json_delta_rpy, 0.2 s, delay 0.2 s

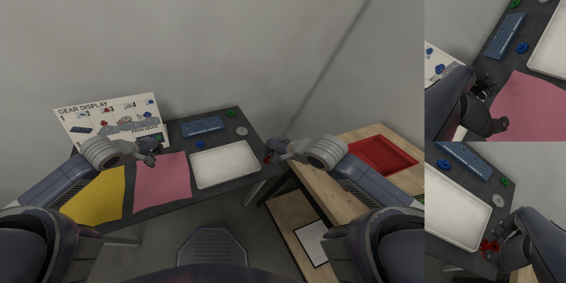R 400 -228 174, 0 0 -100, 97 26 0, 13, tips 16 31 124, 21 58 126, 4 60 126, -12 53 122, -27 56 109. L 403 230 165, 0 0 -100, -97 25 0, 46, tips 15 -16 124, 21 -77 125, 4 -77 125, -12 -78 122, -28 -80 109. Base. Head 0 53. Camera 107 0 668, 61 0 -80, 0 -100 0

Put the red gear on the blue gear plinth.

{"right": {"position": {"x": -1.7, "y": 1.5, "z": 1.0}, "rotation": {"roll": -0.1, "pitch": -0.1, "yaw": 0.0}, "grip": 0.00, "thumb": {"thumb_x": -1.5, "thumb_y": -0.6, "thumb_z": 0.6}}, "left": {"position": {"x": -1.4, "y": 1.6, "z": 0.2}}, "base": {"forward": 8.0, "left": -6.4, "turn_left": 1.2}}
